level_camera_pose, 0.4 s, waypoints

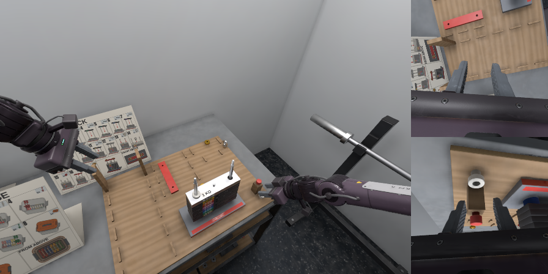R 249 679 379, -43 79 44, -72 0 -70, 42. L -322 404 309, 30 92 23, 20 18 -96, 37. Base. Camera 760, 0 70 72, 100 0 0
R562670345457579544428500430042 L420601327530592523520518404037 B500500500

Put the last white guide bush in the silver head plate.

R563679345
